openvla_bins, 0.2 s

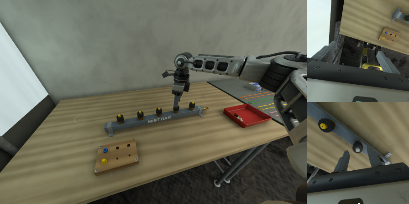R 126 0 544, 0 82 57, 40 -52 76, 48. L -398 -37 129, 0 82 57, 94 -20 29, 110. Base. Head -20 34. Camera 416, 0 -82 -57

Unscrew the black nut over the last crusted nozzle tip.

129 140 136 128 128 128 111 128 128 128 128 128 128 255 128 128 128 128 128
